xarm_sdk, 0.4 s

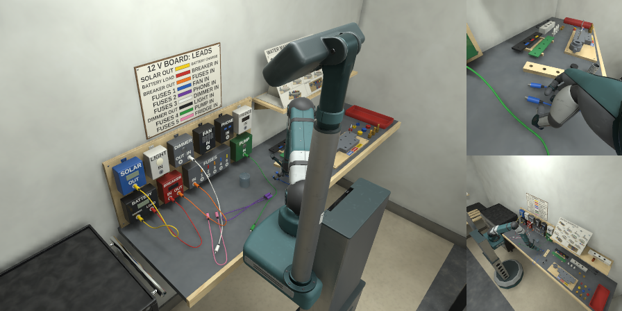R 456 -434 877, 50 12 -86, 0 -99 -14, 16, tips 17 25 107, 17 69 108, 7 44 74. Base. Camera -320 700 1951, 57 -59 -57, -72 -69 0
arm.set_servo_cartesian([455.5, -434.0, 876.8, -170.9, -29.9, -4.5])
arm.set_gripper_position(145)
arm.move_thumb(16.7, 25.0, 106.8)
arm.move_index(16.9, 69.1, 107.8)
arm.move_middle(6.6, 43.6, 73.7)
base.move(0.0, 0.0, 0.0)

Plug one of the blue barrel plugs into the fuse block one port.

arm.set_servo_cartesian([453.8, -445.1, 870.9, -176.0, -30.9, -0.5])
arm.set_gripper_position(115)
arm.move_thumb(17.2, 26.9, 105.8)
arm.move_index(17.2, 65.4, 107.6)
arm.move_middle(6.6, 43.6, 74.6)
